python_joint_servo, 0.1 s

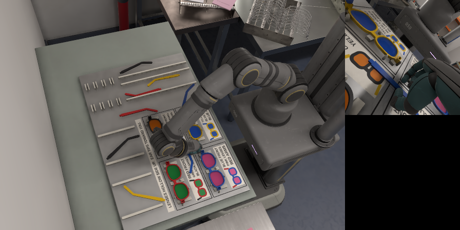R joints 3 48 14 89 -4 84 -169, 396 44 14, -6 0 -100, -100 0 6, 7, tips 15 26 90, 15 54 91, 5 36 62. Torso joints 569. Base. Camera 715 460 1088, -25 -46 -85, -93 35 9
arm.servo_j([0.057, 0.834, 0.238, 1.548, -0.065, 1.472, -2.944])
arm.gripper.move(0.007)
arm.move_thumb(0.015, 0.026, 0.090)
arm.move_index(0.015, 0.054, 0.091)
arm.move_middle(0.005, 0.036, 0.062)
torso.move(0.569)
base.move(0.000, 0.000, 0.000)

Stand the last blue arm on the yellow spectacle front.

arm.servo_j([0.055, 0.854, 0.237, 1.543, -0.068, 1.458, -2.943])
arm.move_thumb(0.015, 0.025, 0.091)
arm.move_index(0.015, 0.054, 0.092)
arm.move_middle(0.005, 0.036, 0.063)
